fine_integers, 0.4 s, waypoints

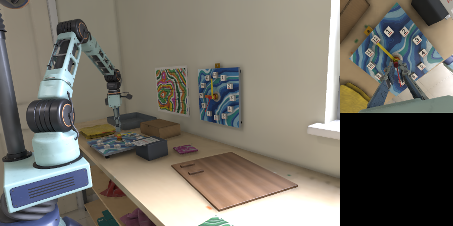R 389 389 107, 0 0 -100, -47 -88 0, 14. Base. Camera -68 -820 404, 54 82 -18, 83 -56 -7
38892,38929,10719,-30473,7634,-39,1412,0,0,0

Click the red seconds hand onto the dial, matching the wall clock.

38890,38930,11082,-30487,7635,-31,0,7,10,0
